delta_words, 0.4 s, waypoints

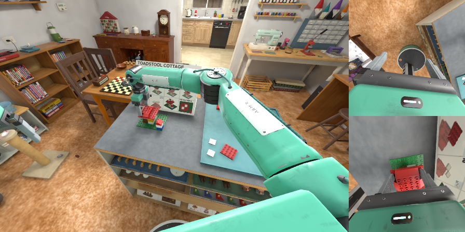R -179 471 560, 0 100 -1, 24 0 97, 74. L -447 295 187, 0 100 -1, 81 0 58, 110. Base. Camera 559, 0 68 73, 100 0 0

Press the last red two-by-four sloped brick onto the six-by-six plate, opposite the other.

R right 1 up 7 tipaway 0 open 1 L right 0 B500500500
